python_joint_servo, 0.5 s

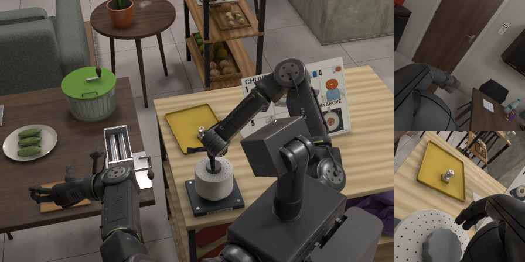R joints 129 35 -139 124 76 -79 136, 467 -221 178, 0 0 -100, 60 -80 0, 63, tips 13 2 105, 20 77 105, 5 77 105, -8 34 56, -18 33 50. L joints 0 133 22 127 -119 69 -1, 513 324 502, 94 -14 -30, -12 -99 9, 81, tips 13 11 103, 20 -89 104, 5 -89 105, -8 -34 56, -18 -33 50. Torso joints 710. Base. Camera -342 722 1412, 51 -55 -66, -75 -66 -3
right.servo_j([2.246, 0.610, -2.421, 2.165, 1.318, -1.377, 2.375])
right.gripper.move(0.063)
right.move_thumb(0.013, 0.002, 0.105)
right.move_index(0.020, 0.077, 0.105)
right.move_middle(0.005, 0.077, 0.105)
right.move_ring(-0.008, 0.034, 0.056)
right.move_little(-0.018, 0.033, 0.050)
left.servo_j([-0.001, 2.324, 0.385, 2.212, -2.084, 1.207, -0.014])
left.gripper.move(0.081)
left.move_thumb(0.013, 0.011, 0.103)
left.move_index(0.020, -0.089, 0.104)
left.move_middle(0.005, -0.089, 0.105)
left.move_ring(-0.008, -0.034, 0.056)
left.move_little(-0.018, -0.033, 0.050)
torso.move(0.710)
base.move(0.000, 0.000, 0.000)

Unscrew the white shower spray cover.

right.servo_j([2.239, 0.536, -2.504, 2.148, 1.313, -1.298, 2.454])
right.gripper.move(0.061)
right.move_index(0.020, 0.075, 0.106)
right.move_middle(0.005, 0.075, 0.105)
left.servo_j([0.001, 2.324, 0.385, 2.211, -2.083, 1.206, -0.016])
left.move_thumb(0.013, 0.010, 0.103)
left.move_middle(0.006, -0.089, 0.105)
